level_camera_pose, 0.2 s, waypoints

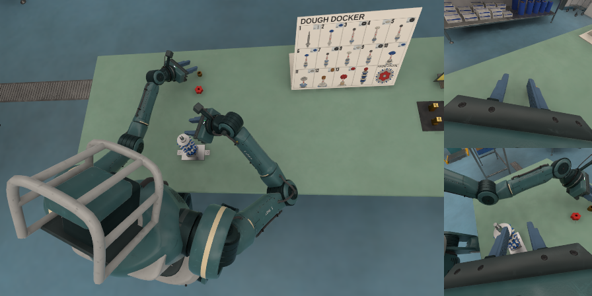R -229 868 366, -76 60 25, 30 0 95, 38. L -279 1031 742, 57 55 61, 71 3 -70, 39. Base. Camera 1074, -12 94 31, 99 13 0
R443717341424560525530500595038 L430758435557555561571503430039 B500500500

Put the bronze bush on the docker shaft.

R441717352428558538547499589038 L436758430565556552562502421039
